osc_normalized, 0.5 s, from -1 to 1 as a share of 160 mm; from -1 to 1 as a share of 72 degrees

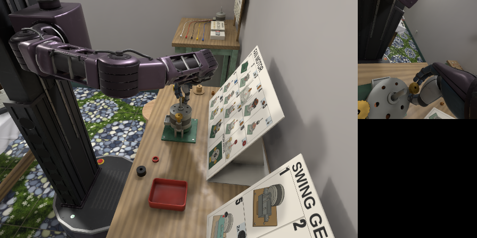R 473 -30 113, 0 1 -100, -61 80 1, 29, tips 12 18 104, 20 61 106, 5 60 105, -8 34 56, -18 33 50. Base. Camera 542 -719 578, -9 77 -63, 99 12 0

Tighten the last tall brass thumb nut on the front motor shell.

[0.001, -0.005, -0.002, -0.003, -0.001, -0.006, 0.52, 0.002, 0.034, -0.001, 0.000, -0.038, 0.000, 0.000, -0.029, 0.000, 0.000, 0.000, 0.000, 0.000, 0.000, 0.000, 0.000, 0.000, 0.000]
